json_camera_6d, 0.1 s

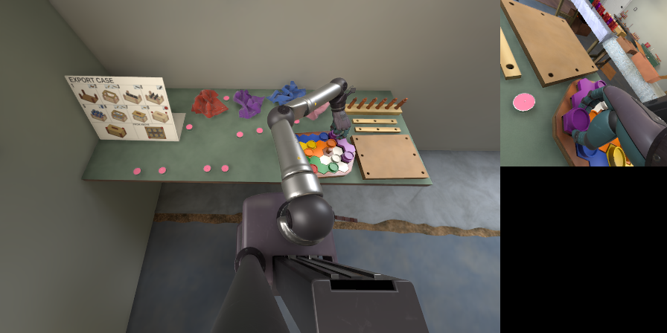R 454 -179 883, -1 44 90, 52 77 -37, 39, tips 15 19 124, 24 73 125, 6 73 125, -10 42 56, -22 42 51. Base. Camera 799, 0 -41 -91
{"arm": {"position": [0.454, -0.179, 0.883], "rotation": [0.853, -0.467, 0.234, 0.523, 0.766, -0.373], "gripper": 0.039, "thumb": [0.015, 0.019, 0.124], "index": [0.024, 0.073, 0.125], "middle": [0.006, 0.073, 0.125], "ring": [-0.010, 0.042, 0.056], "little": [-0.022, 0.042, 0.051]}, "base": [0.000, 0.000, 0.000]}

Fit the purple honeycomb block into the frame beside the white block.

{"arm": {"position": [0.455, -0.178, 0.885], "rotation": [0.852, -0.464, 0.241, 0.523, 0.768, -0.370], "gripper": 0.024, "thumb": [0.016, 0.037, 0.121], "index": [0.023, 0.064, 0.124], "middle": [0.006, 0.064, 0.123], "ring": [-0.011, 0.043, 0.056], "little": [-0.022, 0.042, 0.051]}, "base": [0.000, 0.000, 0.000]}
